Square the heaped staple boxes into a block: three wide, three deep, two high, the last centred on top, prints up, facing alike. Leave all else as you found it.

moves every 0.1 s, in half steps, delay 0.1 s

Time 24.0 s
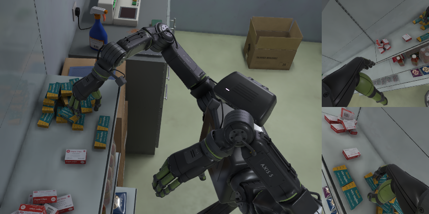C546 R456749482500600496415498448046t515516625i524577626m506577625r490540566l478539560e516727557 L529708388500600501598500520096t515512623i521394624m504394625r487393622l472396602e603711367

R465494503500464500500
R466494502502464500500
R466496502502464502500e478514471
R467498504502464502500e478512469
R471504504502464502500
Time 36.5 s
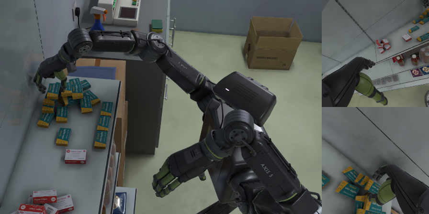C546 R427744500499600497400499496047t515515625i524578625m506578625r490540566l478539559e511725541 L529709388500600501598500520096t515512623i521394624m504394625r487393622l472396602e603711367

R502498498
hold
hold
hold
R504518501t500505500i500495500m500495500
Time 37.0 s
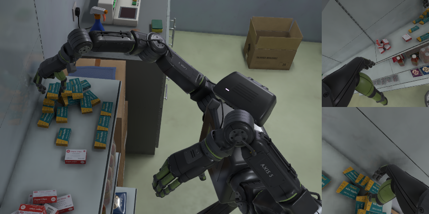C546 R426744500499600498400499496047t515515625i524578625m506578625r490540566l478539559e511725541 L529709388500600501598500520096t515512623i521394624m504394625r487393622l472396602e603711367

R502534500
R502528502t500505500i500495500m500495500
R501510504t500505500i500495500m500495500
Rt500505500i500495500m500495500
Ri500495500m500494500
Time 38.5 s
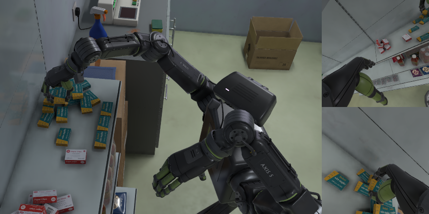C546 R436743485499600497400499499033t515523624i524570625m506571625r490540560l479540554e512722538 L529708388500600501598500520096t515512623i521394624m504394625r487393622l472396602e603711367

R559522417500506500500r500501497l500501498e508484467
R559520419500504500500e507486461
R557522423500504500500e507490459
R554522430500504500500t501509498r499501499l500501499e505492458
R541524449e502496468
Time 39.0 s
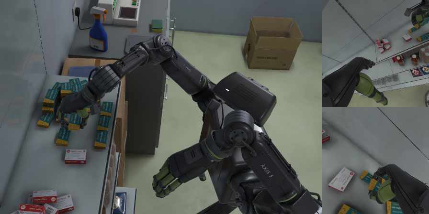C546 R452750461499600498400499504033t515523624i524570625m507571625r490541557l478541552e515717527 L529709388500600501598500520096t515512623i521394624m504394625r487393622l472396602e603711367

R526524469500502500500e499500480
R512516487r500502499e497502490
Re499500496
R501498504498500498500
hold
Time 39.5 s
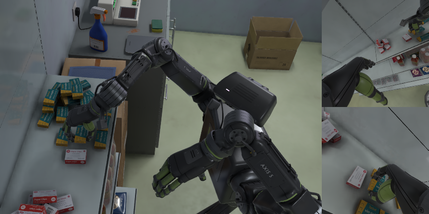C546 R455754456500600498400500505033t515523624i524570625m507571625r490543556l478542551e515717524 L529709388500600501598500520096t515512623i521394624m504394625r487393622l472396602e603710367

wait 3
R501498504
hold
hold
R501498504
hold
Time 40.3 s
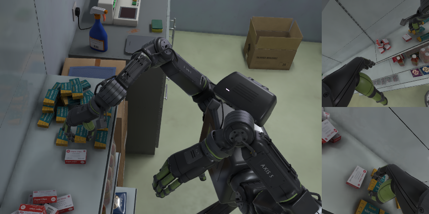C546 R455754456500600498400500505033t515523624i524570625m507571625r490543556l478542551e515717524 L529709388500600501598500520096t515512623i521394624m504394625r487393622l472396602e603710367

hold
R502514500504504503500
R504530499507506505500
R504528499508504503500
R502514500
R502504502
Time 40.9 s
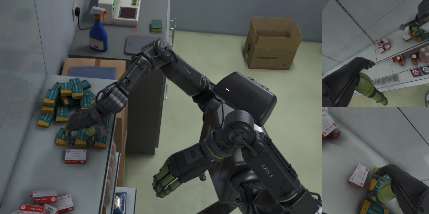C546 R455759455498600502400498508033t515523624i524570625m507571625r490543556l478542551e514717522 L529709388500600501598500520096t515512623i521394624m504394625r487393622l472396602e603710367

hold
hold
Rt501505499i500498499m500497499
R502496502t499500500i500499500m500499500
Rt500498500i500502500m500502500
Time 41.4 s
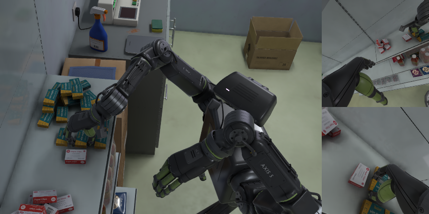C546 R455760455498600502400498508033t516522624i524570625m507571625r490543556l478542551e514718522 L529709388500600501598500520096t515512623i521394624m504394625r487393622l472396602e603710367

R504494503t500496500i500504500m500505500
R503482504t500495500i500507500m500507500r500499502l500499501
R501468506r500496504l500500503
R489462523500500502500r500499505l500499503
R474464543r500499503l501497504e505496521
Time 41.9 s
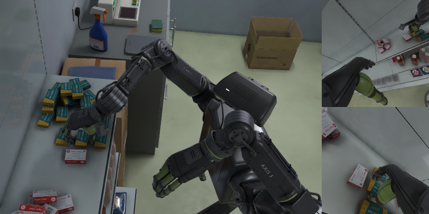C546 R455755456498600502400498508046t515517624i524577625m507578626r490541558l478541553e515717523 L529709388500600501598500520096t515512623i521394624m504394625r487393622l472396602e603710367

R459472567498502502500r500501505l501498505e501500536
R449478582496502503500e496508548
R442482589l500501503e491514549
R442482589497500504500r500500502l500500502e492516545
R444482587e493516539
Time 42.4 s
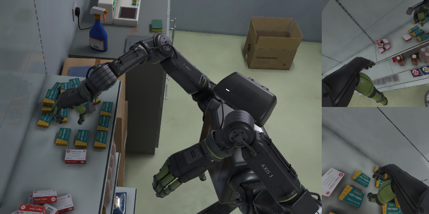C546 R442749475496600500400496509047t515516624i524577625m507578626r490542564l478539559e514719535 L529708388500600501598500520096t515512623i521394624m504394625r487393622l472396602e603710367

R444484587499502504500r500499501e491516535
R447484582499502504500r500499501e492518529
R452490574497502504500e491518523
R462500560e494516517
R474508541499500504500
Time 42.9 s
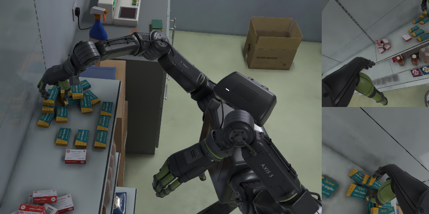C546 R428746497493600498401493510047t515516624i524577625m507578626r490540566l478539560e512723542 L529709388500600501598500520096t515512623i521394624m504394625r487393622l472396602e603711367

R489508519
hold
hold
hold
hold
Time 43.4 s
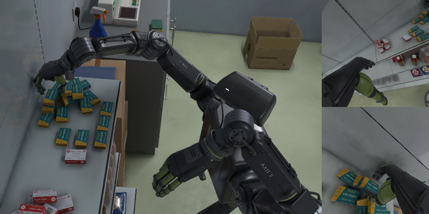C546 R425747500491600498401492510047t515516624i524577625m507578626r490540566l478539560e512724544 L529708388500600501598500520096t515512623i521394624m504394625r487393622l472396602e603711367

hold
hold
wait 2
R502518500t500505500i500496500m500495499
R500534500498500500500m500495499
R500528502i500496500m500495500
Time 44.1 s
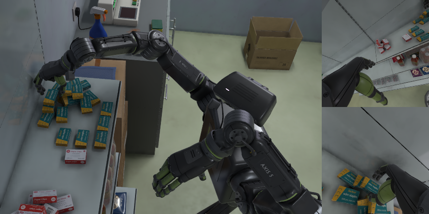C546 R425750500491600498401492510043t515518624i524576625m507576625r490540566l478539560e512725545 L529708388500600501598500520096t515512623i521394624m504394625r487393622l472396602e603711367

R499510504t500504500i500501500m500501500
R502500502
Rt499503500
Rt499503500
R502494500t500504500
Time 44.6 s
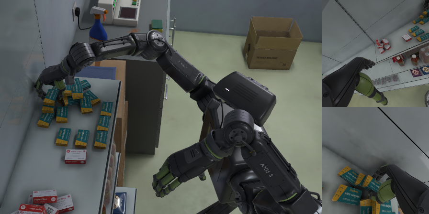C546 R425752500492600498401492510037t515523624i524576625m507576625r490540566l478539560e511726546 L529708388500600501598500520096t515512623i521394624m504394625r487393622l472396602e603711367

R502484502
R504470501t500504500
R509452489t500502499i499499500m500499500
R518444474500498500500t500505499i499496500m499496500r500500498l501501498
R530462443t501508498i499495500m499495499r500500497
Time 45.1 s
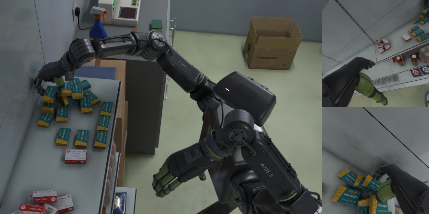C546 R425745499492600498401492510035t515526624i524576625m507576625r490540566l478539560e512723541 L529708389500600501598500520096t515512623i521394624m504394625r487393622l472396602e603711367

R540488414502498500500l501501497e508480455
R543508401502496500500t501509498i500495499m500495499r500500497e506482452
R543516401r500500497l500500498e504488452
R541522407500498500500l500500498e500496452
R538522414500496502500t500509498m500496499r500500497l500500498e500498454
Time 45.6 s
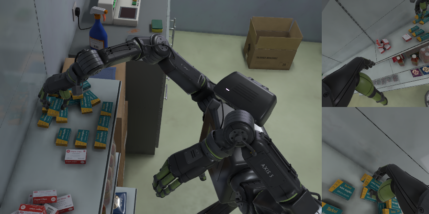C546 R435745474492600498401492507033t515526624i524574625m506574625r490540561l479540556e513719529 L529709388500600501598500520096t515512623i521394624m504394625r487393622l472396602e603711367

R528524437e500500466
R519524462r500501497l500501498
R510516483
hold
Rr500501498l500501498
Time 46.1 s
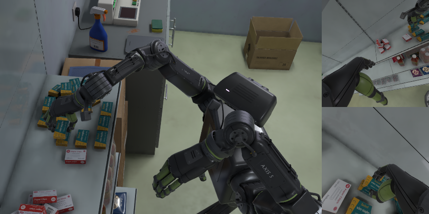C546 R440751461491600498401491505033t515526624i524574625m506574625r490541558l478541553e513720523 L529709388500600501598500520096t515512623i521394624m504394625r487393622l472396602e603711367

hold
hold
Rr499501499
hold
R501498506
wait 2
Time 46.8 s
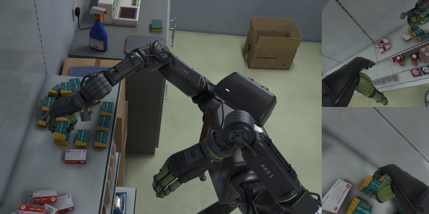C546 R440751461491600498401491505033t515526624i524574625m506574625r490542556l478542551e513720524 L529709388500600501598500520096t515512623i521394624m504394625r487393622l472396602e603711367

hold
hold
R508512503494498501500
R512526502487498504500
R507524505
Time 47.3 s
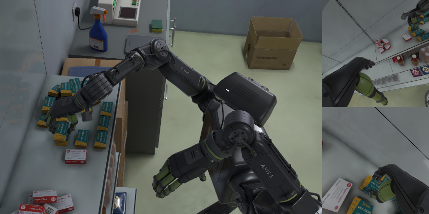C546 R441754461490599494401490505033t515526624i524574625m506574625r490542556l478542551e512720528 L529709388500600501598500520096t515512623i521394624m504394625r487393622l472396602e603711367

R503514504496500501500
R502506502
hold
hold
hold
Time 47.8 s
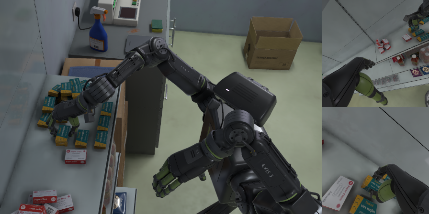C546 R441756461489599492401489505033t514526624i524574625m506574625r490542556l478542551e512721529 L529709388500600501598500520096t515512623i521394624m504394625r487393622l472396602e603711367

Rt500506499i500497500m500497499
R503496504t500502500i500499500m500499500
Rt500499500i500501500m500501500
R504492503t500497500i500503500m500503500
R504482503t500496500i500505500m500505500
R504472503
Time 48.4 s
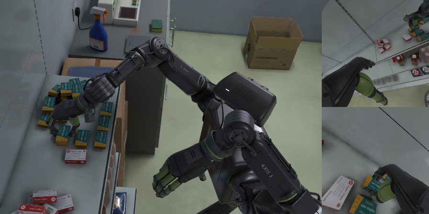C546 R441755461489599492401489505037t514524624i524576625m506576625r490542556l478542551e512720529 L529709388500600501598500520096t515512623i521394624m504394625r487393622l472396602e603711367

R502478502t500494500i499500500m500501500r500498502l500499501
R502490502i500498500m500499500r500498506l501498505
Rt501496500i500498500r500500505l500499503
Rr500500504l501498504
R501496506t501493500i500506500m500505500r500500502l501498503
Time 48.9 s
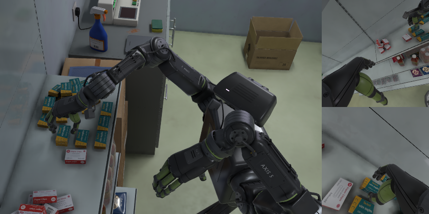C546 R441752461489599492401489505045t515517624i524577625m506578625r490541561l478540555e513720528 L529709388500600501598500520096t515512623i521394624m504394625r487393622l472396602e603711367

R493488521500498500500t500490500i500510500m500509500r500500502
R484478542502496498500t500491500r500500502l500500502
R474482563r500500502e500502528
R465492578502496498500r500500502l500500501
R462496586504496499500r500500502l500500501
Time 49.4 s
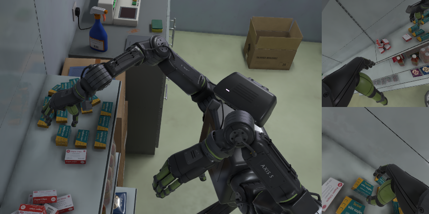C546 R437749471490599493401490503064t515508624i524587625m506587625r490541564l478539558e513721535 L529709388500600501598500520096t515512623i521394624m504394625r487393622l472396602e603711367

R462498586504496499500
R465502578504496499500
R469504569504496501500e496512528
R479510552
R487514535502498500500
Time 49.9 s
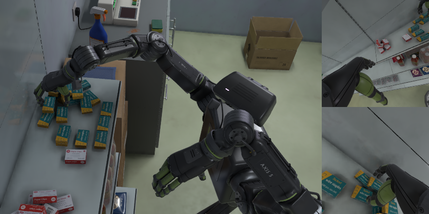C546 R427750492491600496400491498065t515507624i524587625m506587625r490541566l478539559e511725544 L529708388500600501598500520096t515512623i521394624m504394625r487393622l472396602e603710367

R496510516
hold
R502498500
hold
hold
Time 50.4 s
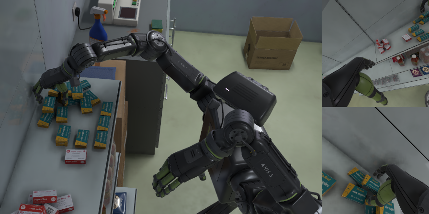C546 R426752495491600497400491498065t515507624i524587625m506587625r490541566l478539559e511726545 L529709388500600501598500520096t515512623i521394624m504394625r487393622l472396602e603711367

hold
hold
R504498501
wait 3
R500510502
R498520500
R502518500
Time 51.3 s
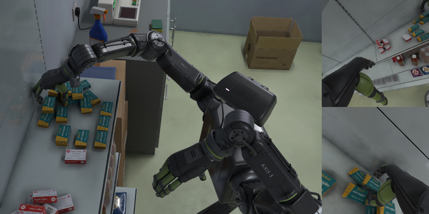C546 R426754494491600497400491498065t516507624i524587625m506587625r490541566l478539559e511727546 L529708388500600501598500520096t515512623i521394624m504394625r487393622l472396602e603710367

R506510503
R511502506
R518500504
R520498505t498500500
R520498503t499500500
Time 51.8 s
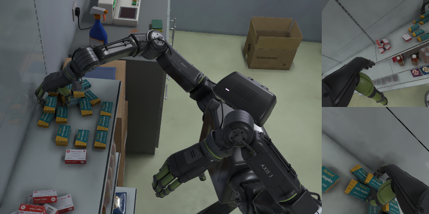C546 R429755495491600497400491498065t515507624i524587625m506587625r490541566l478539559e512727549 L529709388500600501598500520096t515512623i521394624m504394625r487393622l472396602e603711367

R514498502
R506496501
R500488500
R500480500
R500482502
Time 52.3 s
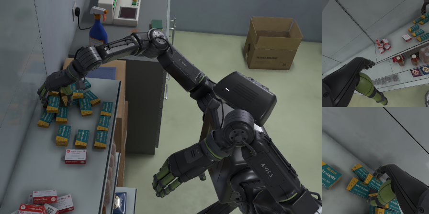C546 R430753495491600497400491498065t515507624i524587625m506587625r490541566l478539559e512726549 L529709388500600501598500520096t515512623i521394624m504394625r487393622l472396602e603711367

hold
hold
hold
R498496502501500496500t500505500i500494500m500495500
R494494501501500494500
R492494499501500494500t500505500m500495500
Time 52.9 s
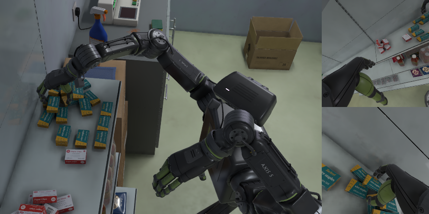C546 R429752495493600497400493498060t515509624i524584625m506585625r490541566l478539559e511726546 L529708388500600501598500520096t515512623i521394624m504394625r487393622l472396602e603710367

R492492499499500494500t500504500i500495500m500495500
R492492501499500492500t500504500m500495500
R494492503501500492500t501500500i500499500m500499500
Rt500505500i500498500m500498500r500500499
R500498502t500502500i500499500m500499500r500499500
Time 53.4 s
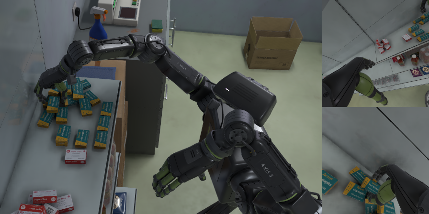C546 R427751495500600498400500498050t515514624i524579625m506579625r490541566l478539559e509727541 L529709388500600501598500520096t515512623i521394624m504394625r487393622l472396602e603710367

Rt500504500i500498500m500498500
Rt499500500i500499500
R504500503500500502500t500499500i500501500
R502516502497500508500t500499500i500501500e505500521
R501532504496502512500m500501500
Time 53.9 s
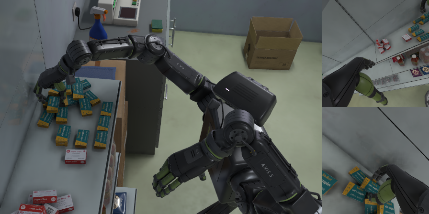C546 R426751495499600497400499498046t515516624i524577625m506577625r490540566l478539559e510727543 L529709388500600501598500520096t515512623i521394624m504394625r487393622l472396602e603711367

R503526506497502508500
hold
hold
hold
R502500500t499505500i500495500m500495500
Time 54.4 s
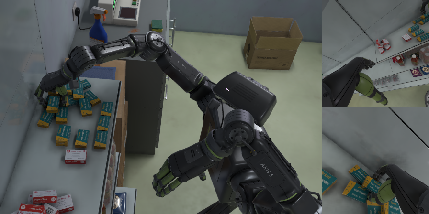C546 R426756495494600496400494499047t515516624i524578625m506578625r490540566l478539559e510727546 L529708388500600501598500520096t515512623i521394624m504394625r487393622l472396602e603711367

hold
Rt500505500i500495500m500495500
Rt500505500i500495500m500495500
R500498502i500495500m500495500
R500496502t500505500i500495500m500495500
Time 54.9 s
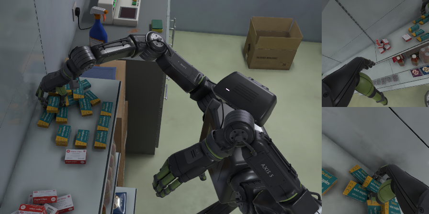C546 R426756495494600496400494499036t515520625i524571625m506571625r490540566l478539559e510727546 L529708388500600501598500520096t515512623i521394624m504394625r487393622l472396602e603711367

R502486500t500502500i500499500m500499500
R506472499t501506499i499499500m500499499r500501499
R522464483500500502500t501511498i499497499m500497498r500500497l501501497
R541468463500502502500i499496499m500496499
R558478441502504502500t501511498i500494499m500494499r500500497e517470478
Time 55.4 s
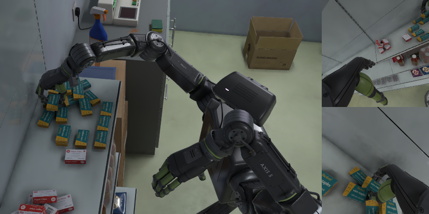C546 R429751492494600496400494499033t515522625i523570626m506570625r490540564l479539558e512725544 L528708388500600501598500520096t515512623i521394624m504394625r487393622l472396602e603711367

R568488424502504502500r500500497l501501498e520466470
R573492419502504502500m500494498l501501498
R573494419500504502500t500511498r500500497l500500498
R570496425500504500500l500500498
R563500434500504500500r500501497l500500498
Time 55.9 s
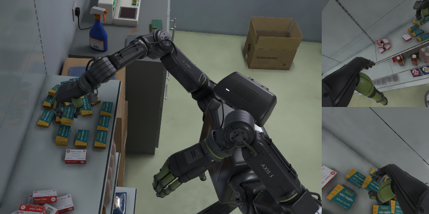C546 R447748471492600497400492503032t515522625i524569626m507569625r490540560l479540554e516717535 L529709388500600501598500520096t515512623i521394624m504394625r487393622l472396602e603711367

R549508450500504500500e513482465
R533514466r500501498l500501498
R518510486500502500500
R506502499
Rt501511498r500501499l500501499
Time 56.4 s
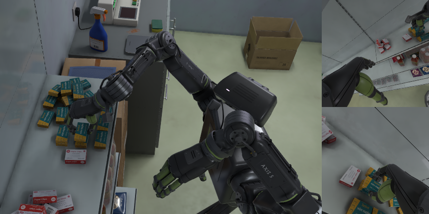C546 R456751460492600498400492505032t515522625i524569626m507569625r490541557l478541552e518714530 L529709388500600501598500520096t515512623i521394624m504394625r487393622l472396602e603710367

hold
hold
Rr499501499
R502506502498498500500
R502520502492498497500
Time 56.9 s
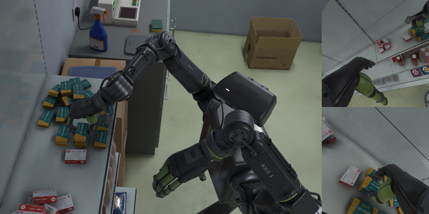C546 R456751460492600497400492505032t515522625i524569626m507569625r490542556l478542551e518714530 L529709388500600501598500520096t515512623i521394624m504394625r487393622l472396602e603711367

R501524504493498495500
R501518506
R501508504498500500500
hold
hold
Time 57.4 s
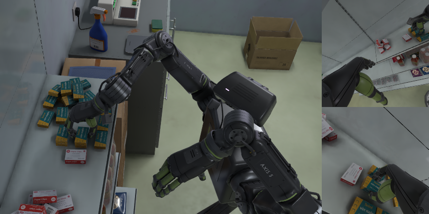C546 R456756461494600494400494504032t515522625i524569626m507569625r489543556l478542551e516716533 L529709388500600501598500520096t515512623i521394624m504394625r487393622l472396602e603711367

hold
R502498502
Rt500506499i500497499m500497499
Rt500501500i500499500m500499500
R502496502t500498500i500502500m500502500
R504496503t500496500i500505500m500504500
R504488503t500493500i500509500m500508500r500499502l500499501
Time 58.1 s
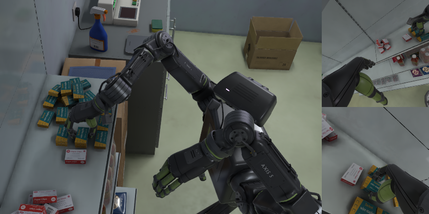C546 R456755460494600494400494504036t515520625i524571626m507571625r489543556l478542551e516716532 L529709388500600501598500520096t515512623i521394624m504394625r487393622l472396602e603711367

R503474504t500495500i500507500r500498506l501497503
R498466514500498500500t500498500i500503500r500499505l500499504
R487464535499496496500m500501500r500499503l501499503
R476470561499494494500r500500502l501499505e501506536
R467480582499490492500r500500502e499512550
